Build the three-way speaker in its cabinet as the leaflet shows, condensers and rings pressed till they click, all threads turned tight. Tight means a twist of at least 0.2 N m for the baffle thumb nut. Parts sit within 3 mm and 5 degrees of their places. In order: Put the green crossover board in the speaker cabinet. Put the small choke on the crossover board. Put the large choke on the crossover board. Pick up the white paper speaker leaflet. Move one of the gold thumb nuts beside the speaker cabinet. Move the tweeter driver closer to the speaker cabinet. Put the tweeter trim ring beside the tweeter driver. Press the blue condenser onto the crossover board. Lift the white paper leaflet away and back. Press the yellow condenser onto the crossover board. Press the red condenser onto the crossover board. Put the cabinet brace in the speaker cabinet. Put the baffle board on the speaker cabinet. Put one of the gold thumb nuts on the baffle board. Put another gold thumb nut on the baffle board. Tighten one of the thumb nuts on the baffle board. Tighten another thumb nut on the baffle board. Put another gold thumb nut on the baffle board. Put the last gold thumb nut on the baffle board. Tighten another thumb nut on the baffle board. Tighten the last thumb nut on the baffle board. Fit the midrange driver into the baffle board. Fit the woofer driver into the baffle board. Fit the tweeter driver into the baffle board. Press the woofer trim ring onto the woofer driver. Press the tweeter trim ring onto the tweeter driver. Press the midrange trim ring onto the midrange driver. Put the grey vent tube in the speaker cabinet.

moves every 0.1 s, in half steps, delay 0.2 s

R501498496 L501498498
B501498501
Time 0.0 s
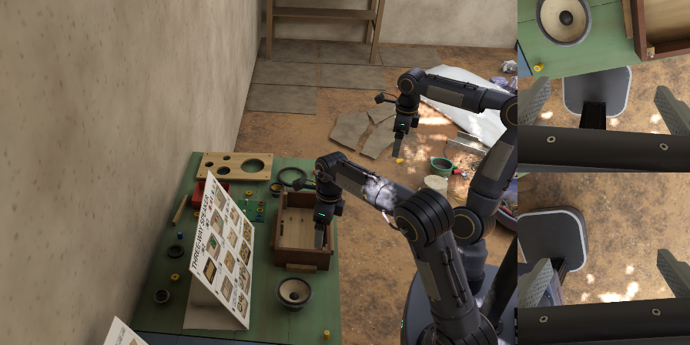C539 R618727560500600500538500592110e675663507 L550747483500600500538500593110e585669415

B505491504
L502500499 B510482508
R501502504 B515474512
B519466516
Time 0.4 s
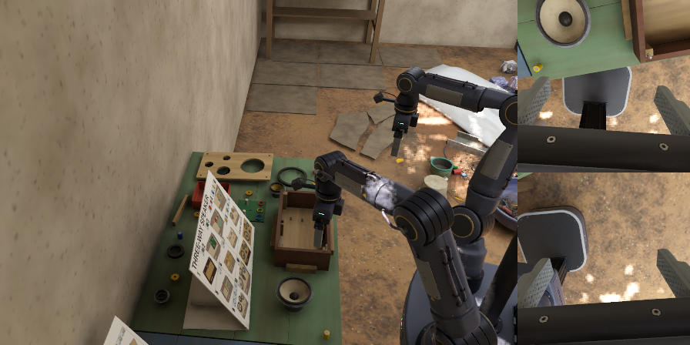C539 R616727563500600500537500593110e674663511 L549747485500600500537500593110e585669419

B523458520
B527452523
B530449525
B533444527
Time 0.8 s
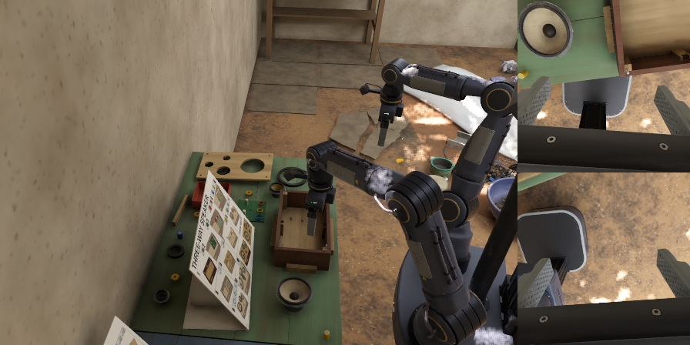C539 R607727582500600500532500595110e667663532 L544747499500600500532500595110e583669434

B534442528
B534441528
B534441528
B533443527
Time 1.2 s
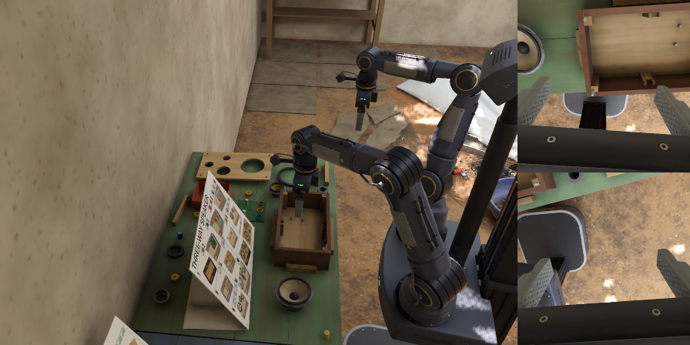C539 R590727606500600500524500597110e654663562 L534747519500600500523500597110e579669457

B530447525
B528450524
B524457520
B521463517
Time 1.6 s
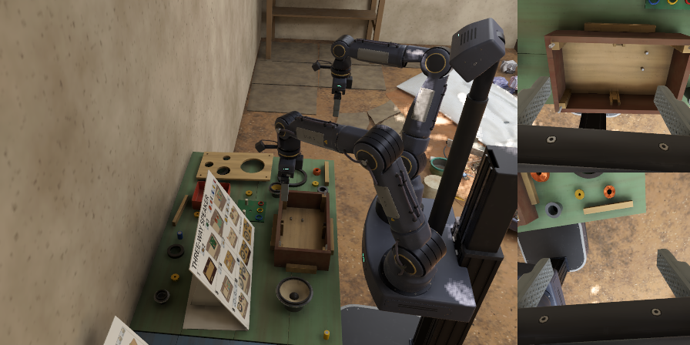C539 R573727628500600499516501599110e641663588 L524747537500600500516500599110e574669478

B517471514
B512479511
B507487507
L503498497
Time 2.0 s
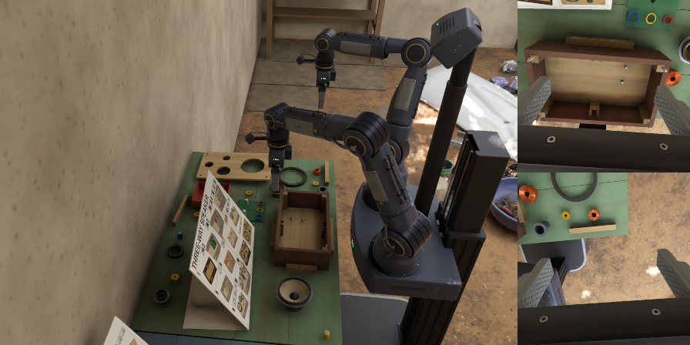C539 R562727639500600500511500599110e632663603 L518747546500600500511500599110e570668490

hold
hold
hold
hold
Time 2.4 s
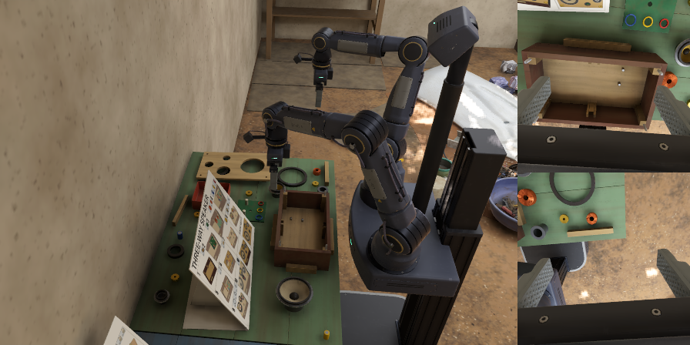C539 R562727639500600500511500599110e631663604 L518747546500600500511500599110e570669491

hold
hold
R493502473501500502500 L509492469501500502500
R482506445501500504500 L517486438501500504500
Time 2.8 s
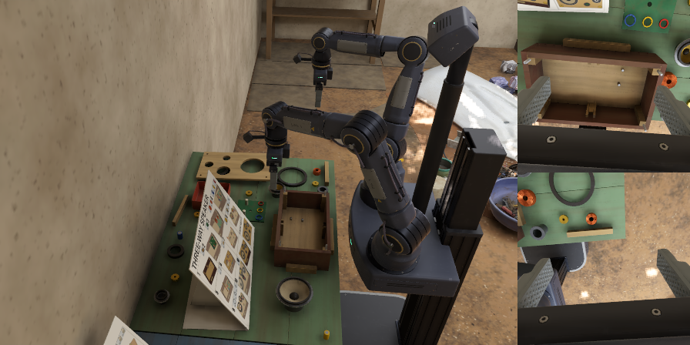C539 R562727640500600500511500599110e631663604 L518747546500600500511500599110e570669491

R476506423502500509500 L523478415502500509500
R471506415501500511500 L524476407501500511500
R469508410501500513500 L525476401501500511500
R469510410501500513500 L525476401501500513500
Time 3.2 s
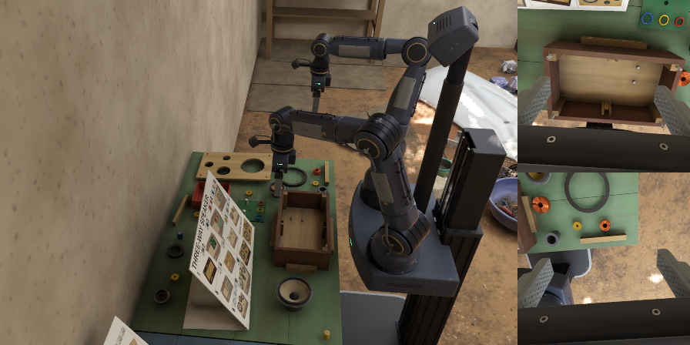C539 R556729625495600501511500599110e634664603 L522743530494600501511500599110e580664477

R468510412501500513500 L525476403501500513500
R468508412501500513500 L525476403501500511500
R470508413501500513500 L524476405499500510500
R470510415501500513500 L526476406499500510500
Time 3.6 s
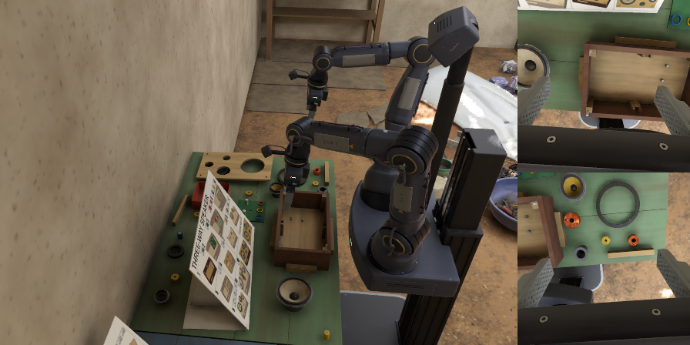C539 R549731606486599502511500599110e635664604 L527738509485599502511499599110e595663460

R476508429501498511500 L522480419499500510500
R482506445500498508500 L518484436500498508500
R490502468 L510490465
L505496489500500500500
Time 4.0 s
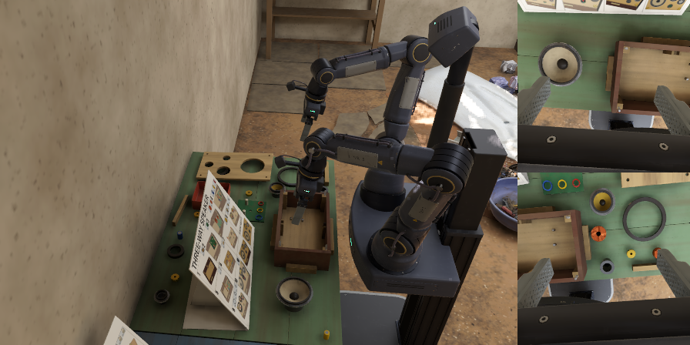C539 R543733590478598503511500599110e631664607 L531734491478597503511500599110e610666448

hold
hold
hold
hold
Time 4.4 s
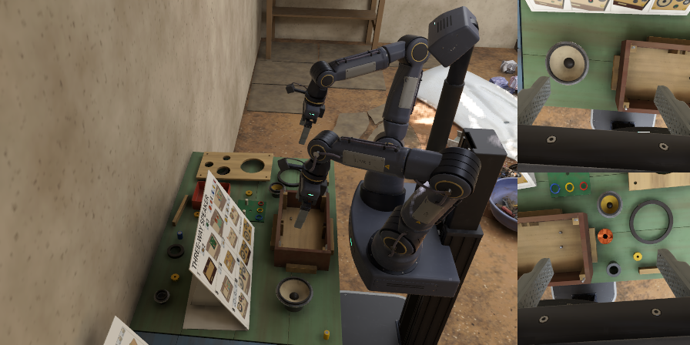C539 R543733589478597502511500599110e631664607 L532734490478597503511500599110e611666448

L502498501
L502496501
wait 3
R515518521500502500460 L491516525500500500477
R526538542501502498460 L478534550501500498500
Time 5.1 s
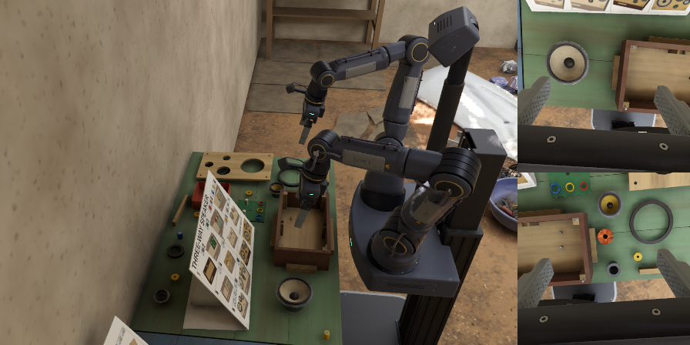C539 R543733589478597502511500599110e631664607 L532733490478597503511500599110e611666448

R534550559500504494460 L471546569499502496500
R540558567498504491500 L466552580500502494500
R543564570499506489460 L463554583500500494500
R543564570499506489460 L463554581500500494500
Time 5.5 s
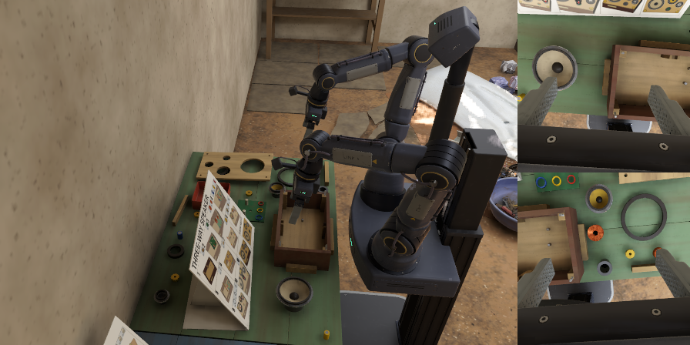C539 R548742599481598502513500599093e635664604 L526741501480598502512500599087e597663458

R542562567498504491471 L466554580499502496500
R542562567498504491500 L465556582499502496500
R540564565501506490500 L463554581500502494500
R539568563501506490500 L464554579502502494500
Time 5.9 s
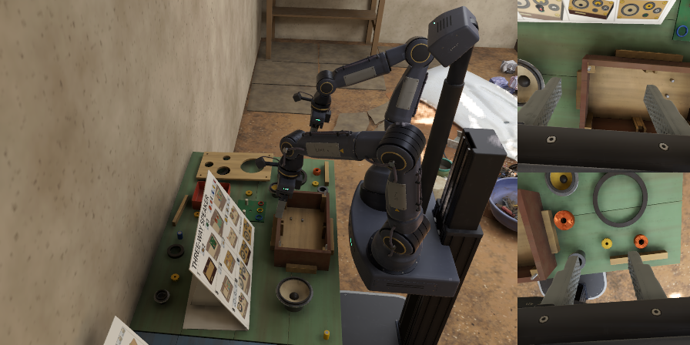C539 R557756614488599501516501599042e633664604 L518754519485599501512500599087e579664474

R535578553499506489500 L463556581502500494500
R528582541498506491500 L466554580500500494500
R520588526500504492500 L464552579499502496500
R513592514500504494500 L463554581501502496500
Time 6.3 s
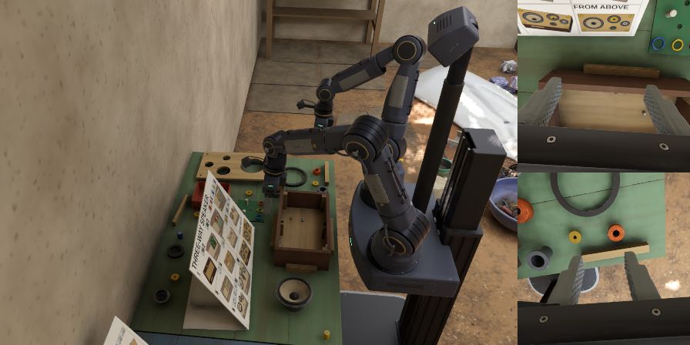C539 R564773627496600500521501598042e623664609 L510766537490600501513500599087e564672491

R505580504 L464552579502502494500
R502562499 L464552577500500494500
R503532497 L466552578499500496500
R503510497 L466554578499502496500
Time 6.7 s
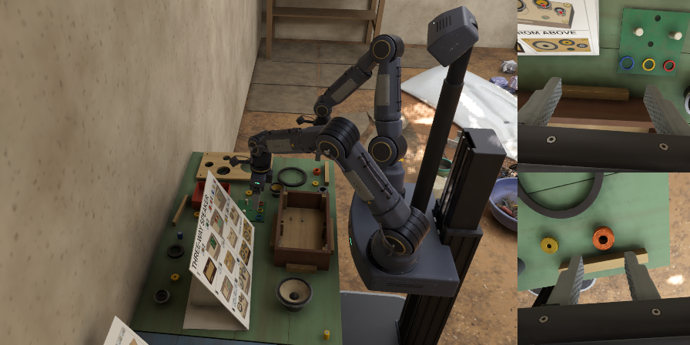C539 R566791630500600500523501597042e609669619 L501778555495600500514500599087e552685507

L469546566501502496500
L476534549501500496500
L489516526
L498504508
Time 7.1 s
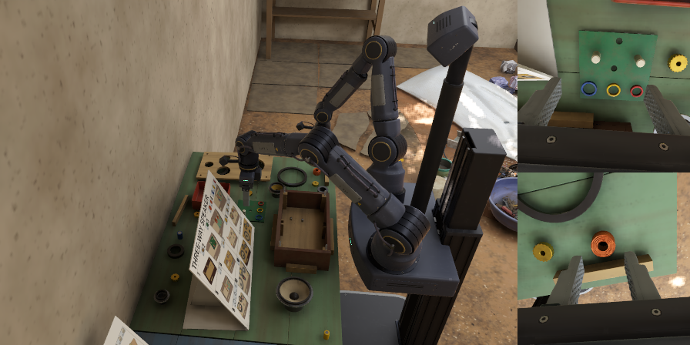C539 R567794630499600500523500597042e607669619 L494789571500600500514500599087e545702520

hold
hold
hold
hold
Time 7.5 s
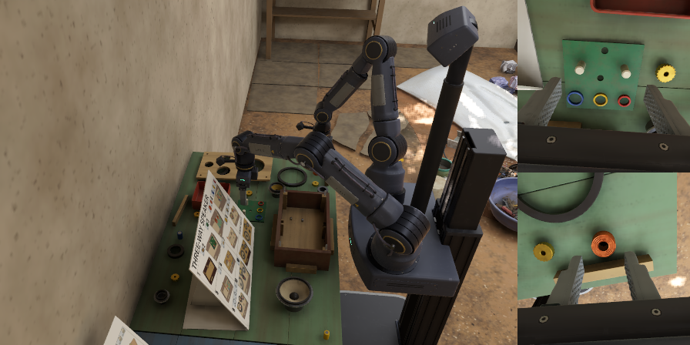C539 R567794630499600500523500597042e607669619 L493790573500600500514500599087e544704521

R501498498 L501498496
hold
L501498496
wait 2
L503522497
L502544499
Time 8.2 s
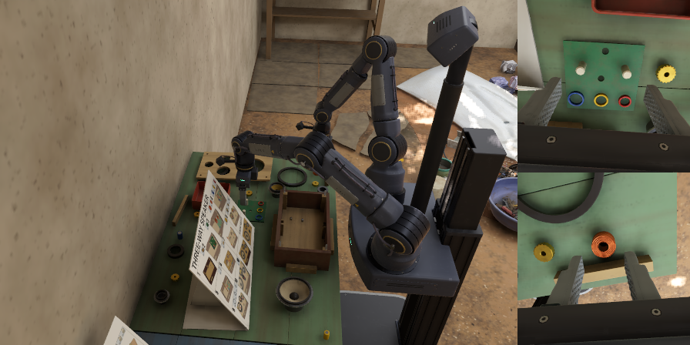C539 R566794630499600500523500597042e607669619 L493790573500600500514500599087e544703521

L501546498
L501534498
L501528496
L503530497
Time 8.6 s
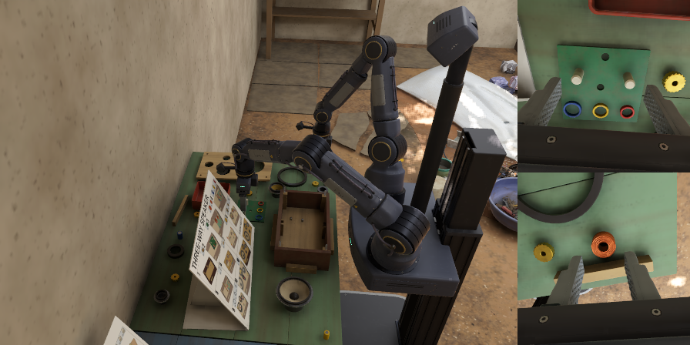C539 R566794630499600500523500597042e607669619 L493799573500600500514500599087e543708522

L502524499
L501516498
L501508498
hold
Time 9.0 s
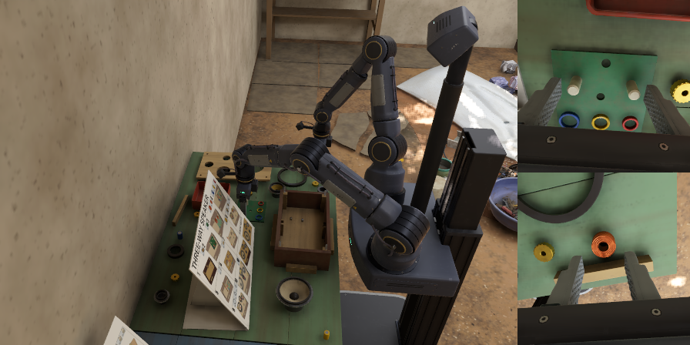C539 R566794630499600500523500597042e607669619 L493805573500600500514500599087e542710523

hold
hold
L502498499502500501460
L502498499500500500460
L501498498500500500460
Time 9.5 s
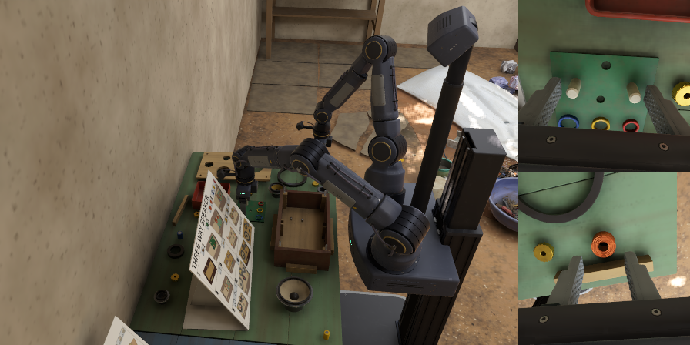C539 R566794630499600500523500597042e607669619 L493805573500600500514500599087e542710523

hold
hold
L503498497500500500460
L503498497500500500490
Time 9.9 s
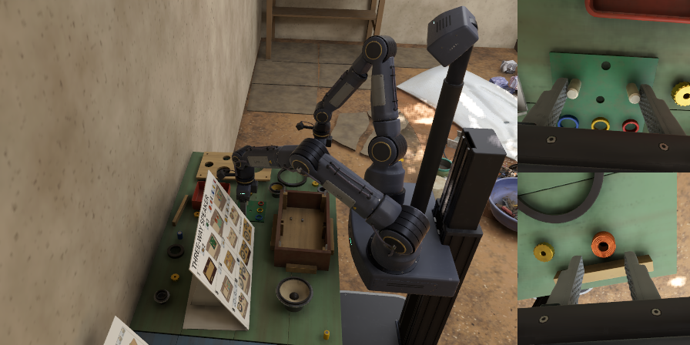C539 R566794630499600500523500597042e607669619 L493805573500600500514500599073e542711523

L502498499500500500490
L502482499500500500490
L502452499
L502422499
L505406497
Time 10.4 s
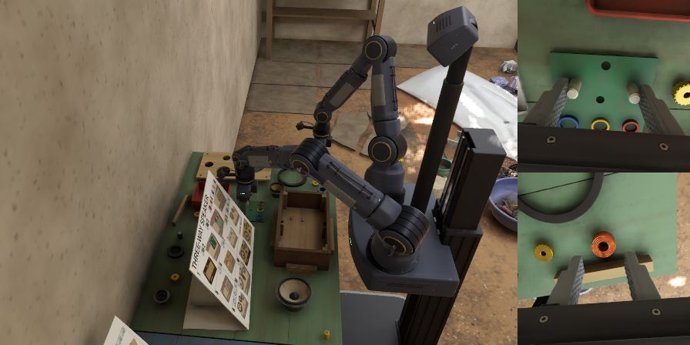C539 R566794630499600500523500597042e607669619 L493803573500600500514500599073e543708522

L519402493
L541406486
L565426481
L585450476
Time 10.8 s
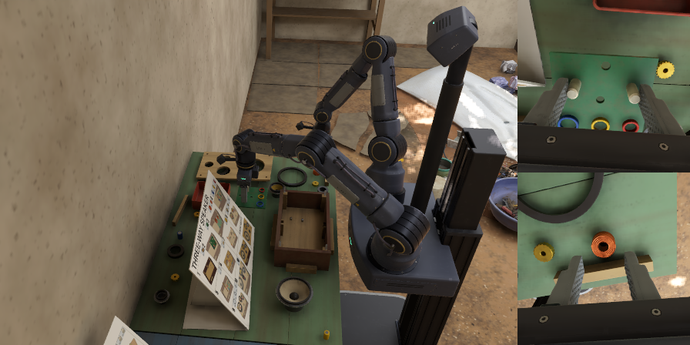C539 R566794630499600500523500597042e607669619 L496783572500600500514500599073e548696518

L597470473
L602484470
L600490467
L599494465
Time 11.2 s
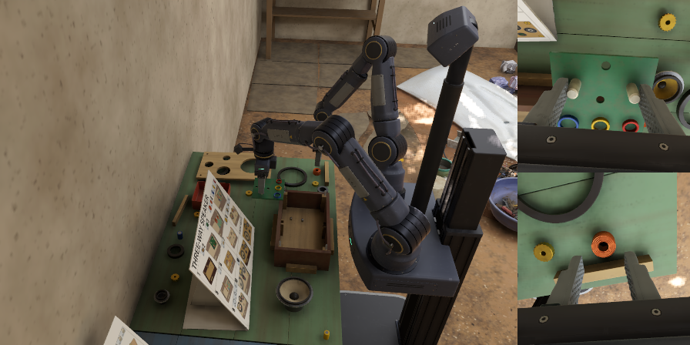C539 R566794630499600500523500597042e607669619 L514774567499600500514500599073e560680510

L591506463
L582528460
L559554468
R501498498 L533580480
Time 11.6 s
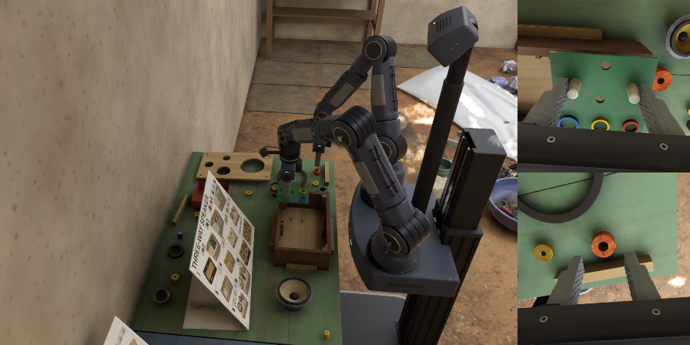C539 R566794630499600500523500597042e607669619 L534775560499600500514500599073e569672504

L513588491
L504580495
L502550499
L502520499
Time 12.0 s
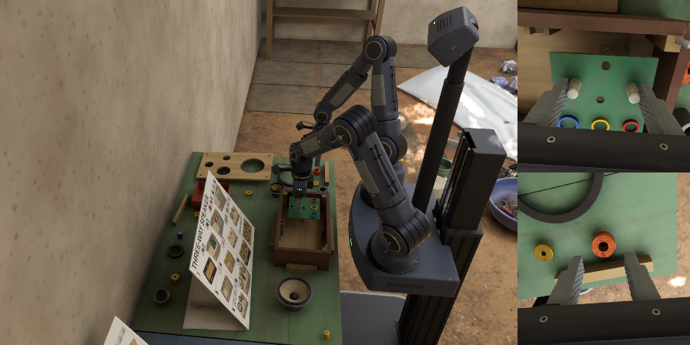C539 R566794630499600500523500597042e607669619 L540792557500600500514500599073e565677511

L501502498
hold
hold
R501522498501500498500 L501512498
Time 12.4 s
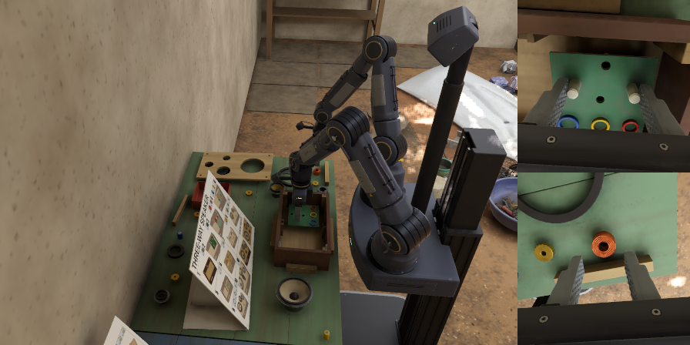C539 R566794630499600500523500597042e607669619 L540797557500600500514500599073e564678512

R503546497 L501524498
R501554498 L501524498
R502546499 L501516498
R503534497 L503512497
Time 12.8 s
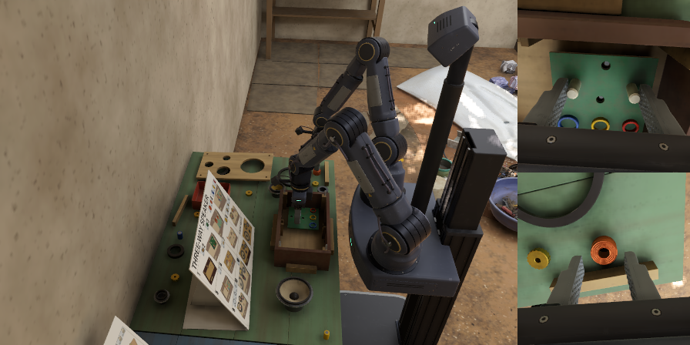C539 R566802630501600500523500597042e600673623 L540801557500600500514500599073e563680514

R503522497 L502510499
R501508498 L502506499
hold
hold
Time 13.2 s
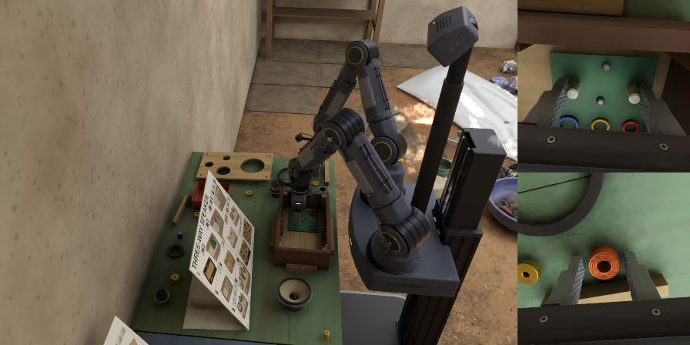C539 R567808630500600500523500597042e594676626 L540803557500600500514500599073e562681515

hold
R502498499500500500460 L502502499500500500510
R502498499500500500460 L502502499500500500509
R501498498500500500460
R501498498500500500460
hold
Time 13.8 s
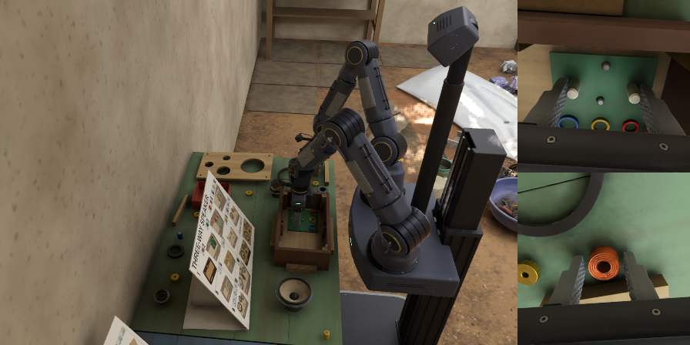C539 R566808630500600500523500597031e594676626 L540803557500600500514500599077e562681515

hold
R501484496 L502482494
R500456494 L501450490500498500500
R494438476500506500500 L499430473500494500500
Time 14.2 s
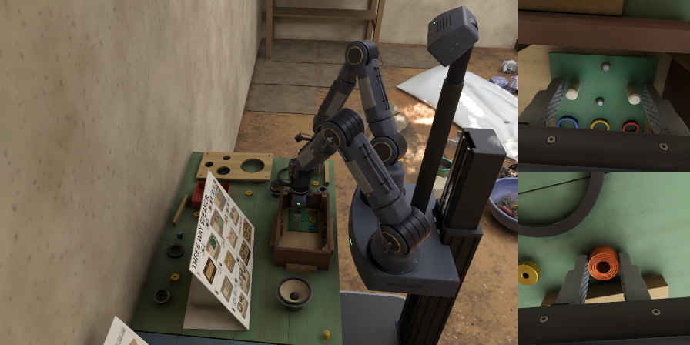C539 R566807630501600500523500597031e595675625 L540802557500600500514500599082e562681515

R484436446500516500500 L497426443500488500500
R472446422500522500500 L492432417500482500500
R468458412500522500500 L491440406500480500500
R465466407500522500500 L492446402500480500500
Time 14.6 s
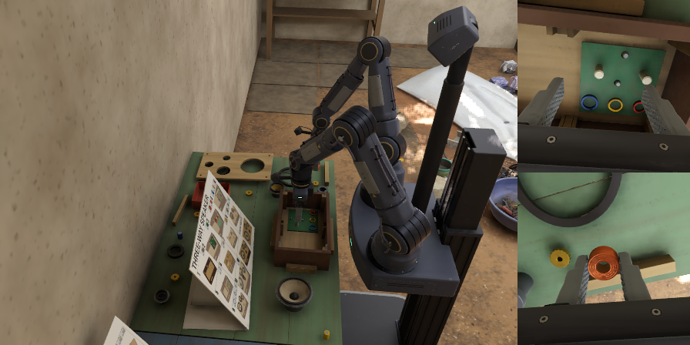C539 R563794620501600500532500595031e604669618 L539787546500600500506500600082e568671501

R467470408499522502500e489496487 L492450400500480500500
R468470406498522501500e484498489 L490452400498480499500
R466470406498524499500e475500485 L492450400498480499500
R465472407500524500500 L492452400500482500500
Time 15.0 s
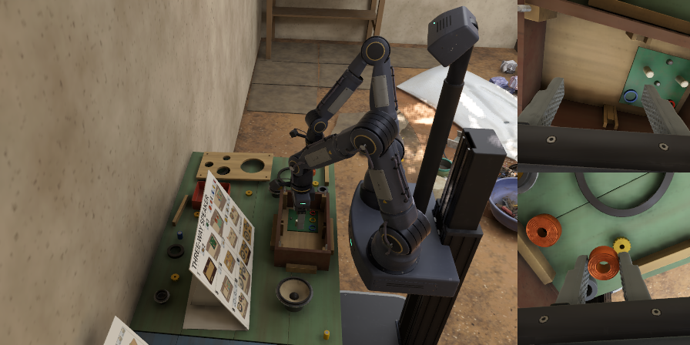C539 R555787600500600500548500588031e602667614 L537776525500600500491500600082e577665482

R466472406499524502500 L490452400500482500500
R467474408498522501500 L491456411498482499500
R465480407498522499500 L494462424498484499500
R468502414500522500500 L496474447500490500500
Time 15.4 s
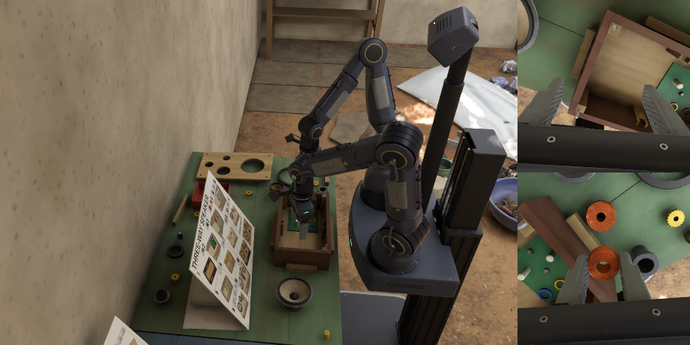C539 R548782580500600500562500578031e595667609 L535766504500600501477499597082e588663466

R475536431500522500500 L498488479
R484558454498518501500
R493564481
R501548496499502502500
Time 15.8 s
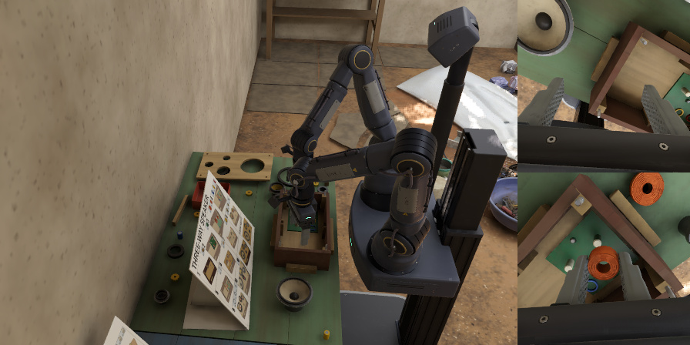C539 R541788565501600500574499568031e580671600 L534762497500600501473499596082e591663462

R504520501
hold
hold
hold
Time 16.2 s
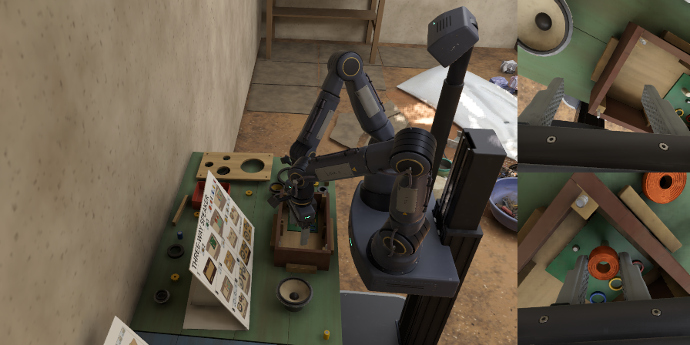C539 R542794564500600500574500567031e575673597 L534762497500600501473499596082e591663462

hold
hold
R501500502
L503500503
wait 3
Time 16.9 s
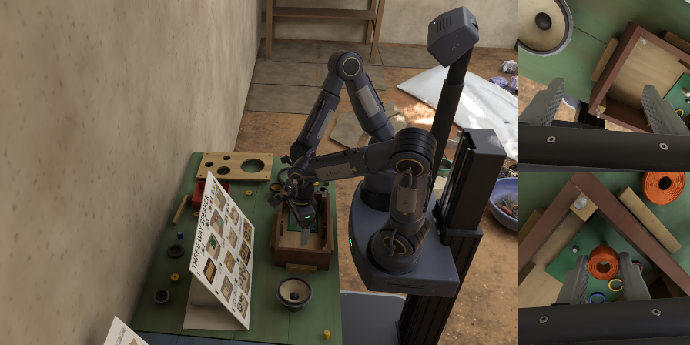C539 R541794564500600500574500567031e575673597 L534763498500600501473499596082e591663463

R502502501
R503508503
R503514503
R502520501
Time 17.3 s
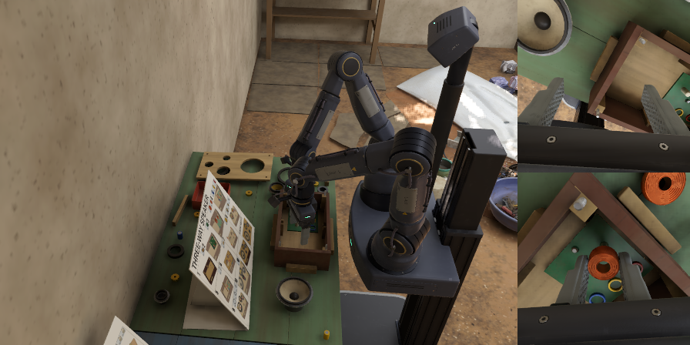C539 R542795565500600500574500567031e575673597 L534763498500600501473499596082e591663463

R502522499
R502522499
R502522501
R502522501
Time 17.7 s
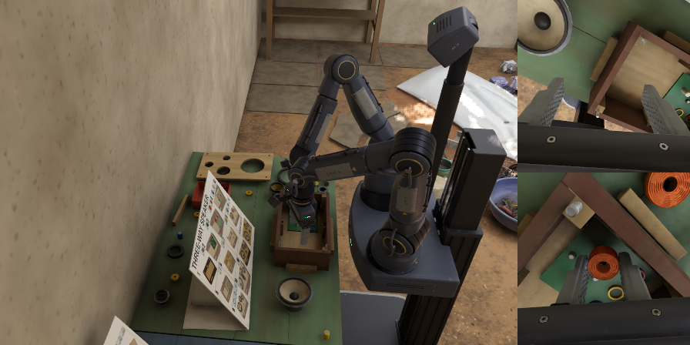C539 R542800565500600500574500567031e571675595 L534763498500600501473499596082e591663463

R502520501
R502514501
hold
hold
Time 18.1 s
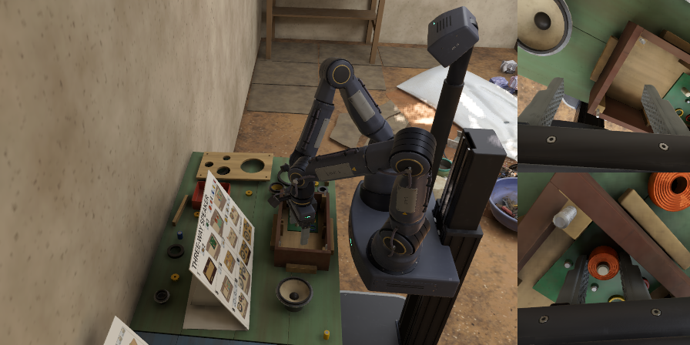C539 R542804565500600500574500567031e568677593 L534763498500600501473499596082e591663463

R502504501498500499510
R502504501500500500509
R502504501500500500500
hold
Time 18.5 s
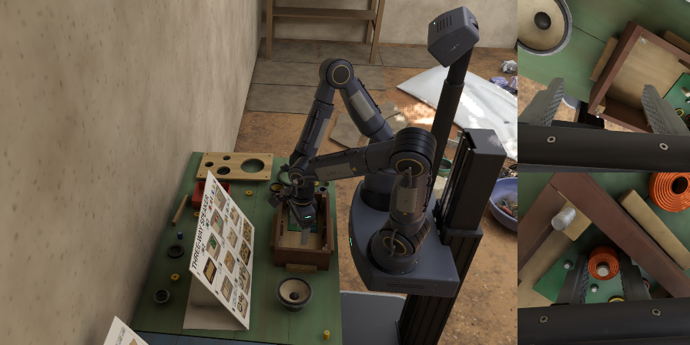C539 R542804565500600500574500567033e567677593 L534763498500600501473499596082e591663463

hold
hold
R502480499
R502450499
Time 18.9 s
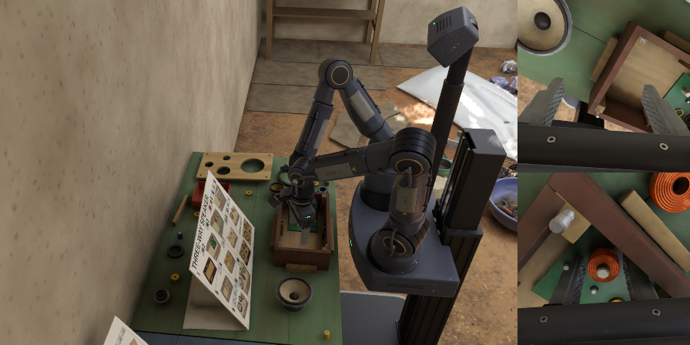C539 R542805565500600500574500567040e567678593 L534763498500600501473499596082e591663463

R503422505500508500500
R502406515500520500500
R504418538500534500500
R506440570500552500500
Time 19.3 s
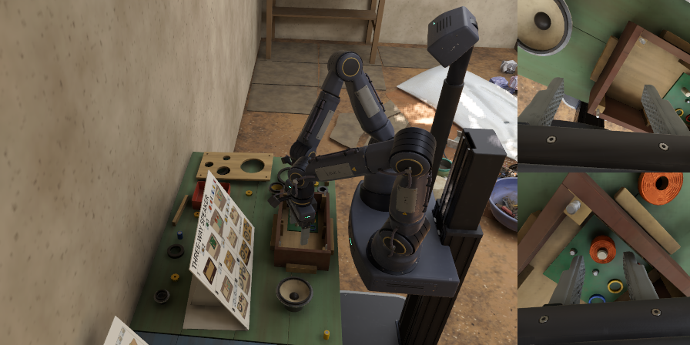C539 R542790566500600500579500562040e579671599 L534763498500600501473499596082e591663463

R508478591500562500500e552490537
R509514596500564500500
R508542575500552500500
R504556536502532501500
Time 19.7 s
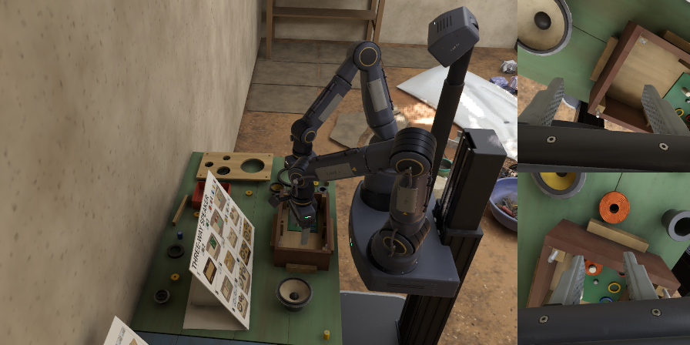C539 R543784584500600499597500523040e591668606 L534763498500600501473499596082e591663463

R503548511502516501500
R504524501
R502504501500502500500 L502498499
hold
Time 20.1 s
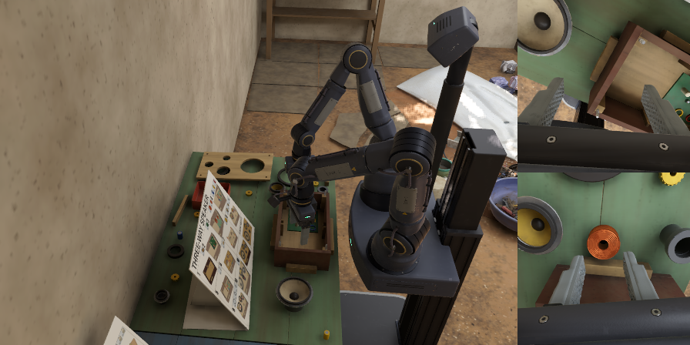C539 R544794589500600500600500508040e585670606 L534763498500600501473499596082e591663463

hold
R501498498500500500516
hold
hold
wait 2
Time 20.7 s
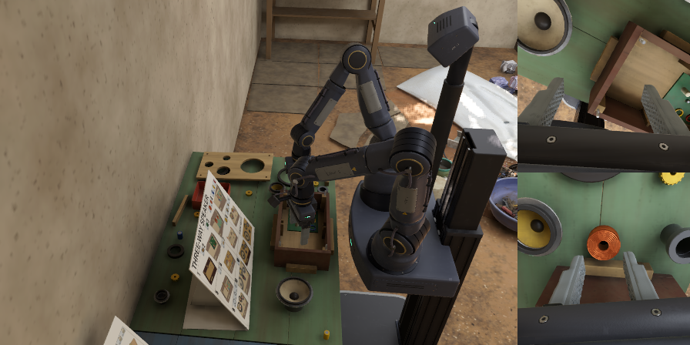C539 R543794589500600500600500507040e585670606 L534762498500600501473499596082e591663463

hold
R502512501
R502536501
R501552502
